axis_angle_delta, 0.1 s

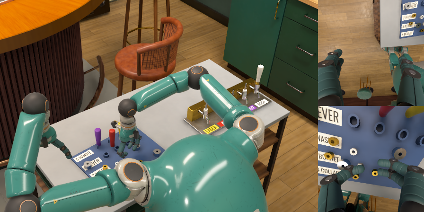R 429 53 54, 0 -1 -100, 48 -88 1, 26, tips 0 -22 129, 12 21 131, -12 21 131. L 276 421 307, -1 -1 -100, 0 -100 1, 126, tips 0 75 145, 12 -74 147, -12 -74 147. Base. Camera -745 634 1335, 67 -41 -62, -50 -87 4

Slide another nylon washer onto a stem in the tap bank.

right position: -0.5 3.7 -0.9; rotation: 0.27 0.05 0.96 2.6; gripper: 2.6; thumb: 0.0 0.0 0.0; index: 0.0 0.0 0.0; middle: 0.0 0.0 0.0
left rotation: -0.97 -0.24 0.02 0.1
base: 0.0 0.0 0.0
